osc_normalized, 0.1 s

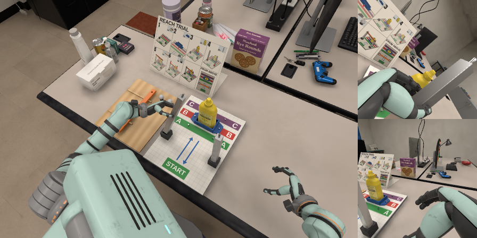R 406 -260 234, 7 69 -72, 99 -10 0, 68, tips 13 -1 104, 18 79 105, 4 80 106. L 520 168 195, -10 -100 1, -97 10 21, 20, tips 13 -21 105, 18 -54 105, 3 -54 105. Base. Camera 97 -126 975, 44 28 -85, 46 -89 -6

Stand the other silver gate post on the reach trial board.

[0.000, 0.000, 0.000, 0.000, 0.000, 0.000, -0.70, 0.000, 0.000, 0.000, 0.000, 0.000, 0.000, 0.000, 0.000, 0.000, -0.008, 0.007, -0.001, -0.023, -0.014, 0.000, 0.88, 0.000, 0.000, 0.000, 0.000, 0.000, 0.000, 0.000, 0.000, 0.000, 0.000, 0.000, 0.000]
